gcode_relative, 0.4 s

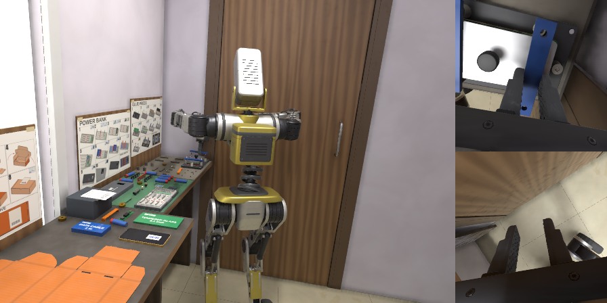R 384 -125 124, 28 -27 -92, -68 -74 1, 31. L 577 133 72, 4 9 -100, 92 -40 0, 19. Base. Camera -1261 397 515, 95 -23 -23, -22 -97 7

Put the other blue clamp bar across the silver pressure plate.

T2 G91 G1 X0.3 Y-0.1 Z-5.3 A0.0 B0.0 C0.0 S10.9
